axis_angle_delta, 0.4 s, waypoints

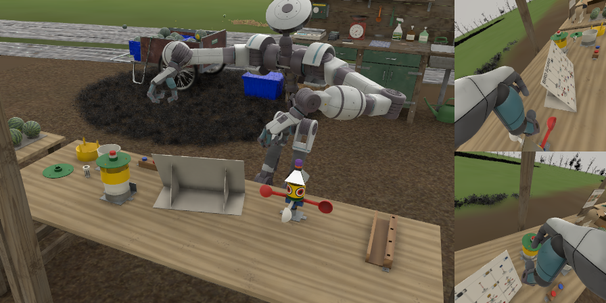R 829 -216 453, 21 30 -93, 82 -57 0, 20, tips 24 30 133, 25 87 135, 8 54 93. L 708 305 338, -9 -16 -98, -89 45 0, 25, tips 24 -27 133, 25 -89 135, 9 -55 92. Base. Camera 2068 1057 1085, -72 -53 -45, -60 80 1

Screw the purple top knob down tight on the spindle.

done
